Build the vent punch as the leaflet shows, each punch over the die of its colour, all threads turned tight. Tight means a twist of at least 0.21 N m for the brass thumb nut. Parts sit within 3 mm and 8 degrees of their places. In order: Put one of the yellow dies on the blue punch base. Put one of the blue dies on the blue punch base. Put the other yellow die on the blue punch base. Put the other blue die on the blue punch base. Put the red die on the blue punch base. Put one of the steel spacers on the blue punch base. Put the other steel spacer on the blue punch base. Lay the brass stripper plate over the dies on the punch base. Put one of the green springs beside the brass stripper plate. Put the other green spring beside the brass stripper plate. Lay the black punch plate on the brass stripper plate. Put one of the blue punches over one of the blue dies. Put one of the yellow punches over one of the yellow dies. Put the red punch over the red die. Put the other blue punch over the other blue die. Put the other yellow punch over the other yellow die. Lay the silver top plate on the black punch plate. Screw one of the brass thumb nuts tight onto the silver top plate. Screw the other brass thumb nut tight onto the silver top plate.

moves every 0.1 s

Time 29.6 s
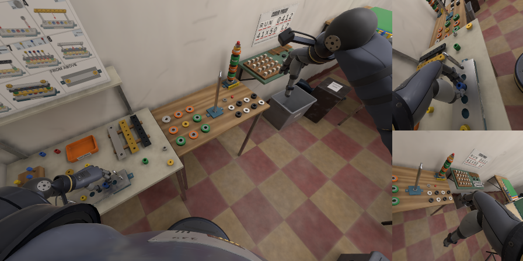C554 R570586359500600500519500598096t515488623i521606624m504606625r487607622l472604602e611577281 L399671301500600500438500422013t515467625i524439626m507440625r490458559l479459553e399612208

L500500500
hold
hold
L501502500
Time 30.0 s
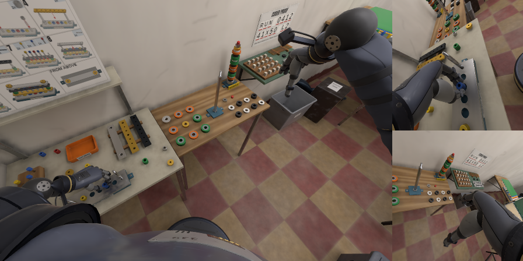C554 R570586359500600500519500598096t515488623i521606624m504606625r487607622l472604602e611577280 L399672301500600500438500422013t515467625i524439626m507440625r490458559l479459553e399612208

L502503500
L501503500500497500500
L500503500500495500500
L500502500500493500500
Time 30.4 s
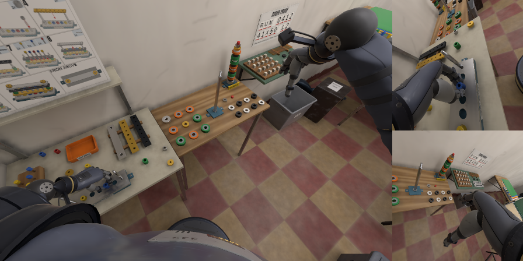C554 R570586359500600500519500598096t515488623i521606624m504606625r487607622l472604602e611577280 L400673301500600500442500419013t515467625i524439626m507440625r490458559l479459553e401613208

L500502500500491501500e514506496
L500502500500489501500
L500502500500490500500
L500501500500494500500t502493498
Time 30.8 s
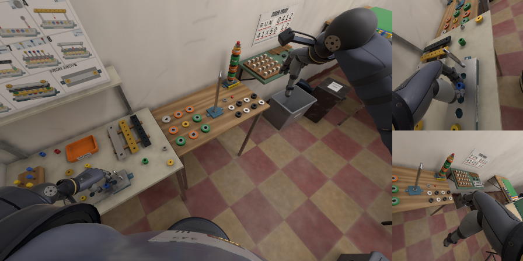C554 R570586359500600500519500598096t515488623i521606624m504606625r487607622l472604602e611577280 L400674301500600500454500411013t515467625i524439626m507440625r490458559l479459553e407615206

hold
L500500500
hold
Lt500494498i499503499m500502499
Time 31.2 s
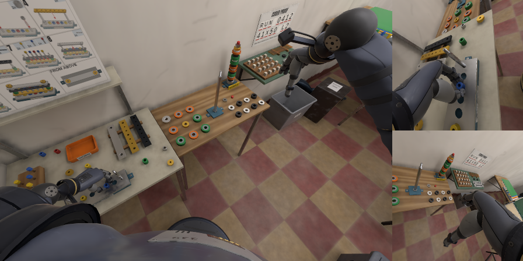C554 R570586359500600500519500598096t515488623i521606624m504606625r487607622l472604602e611577280 L400674301500600500455500411013t516467624i524439626m507440625r490458559l479459553e407615206

Lt500498500i500501500m500501500
Lt500501500i500499500m500499500
Lt500502500i500498500m500498500
Lt500503500i500496500m500496500
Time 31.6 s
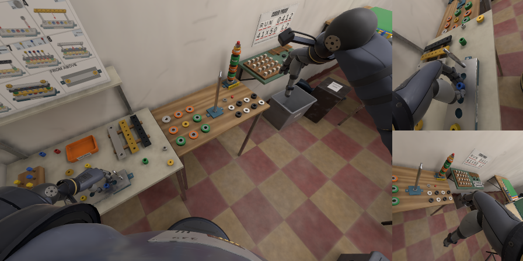C554 R570586359500600500519500598096t515488623i521606624m504606625r487607622l472604602e611577280 L400674301500600500455500411017t516470625i524438626m507439625r490458559l479459553e407615206

Lt500504500i500495500m500495500
Lt500503500
Li500497500
L500499500i500499500
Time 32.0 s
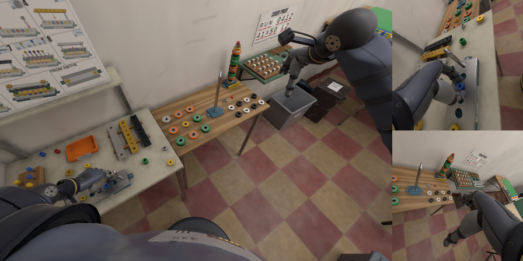C554 R570586359500600500519500598096t515488623i521606624m504606625r487607622l472604602e611577280 L400674301500600500455500411024t516473625i524433626m507434625r490458559l479459553e407615206

L497493502500499500500
L492487505500497500500t500503500i500497500m500496500r500500502l500501502
L481488514500492500500r500501505l500501504
L469492523500486500500
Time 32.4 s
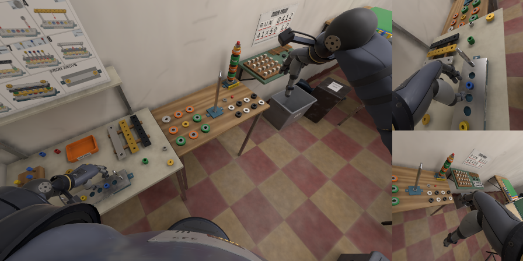C554 R570586359500600500519500598096t515488623i521606624m504606625r487607622l472604602e611577281 L394670305500600500463500407030t516475625i524430626m507431625r490459563l478460556e405615208

L461495529500483500500r500501503l500500503
L458496532500482500500r500500502
L458500532500481500500r500500502
L460505530500482501500t499501500l500500501e496512534
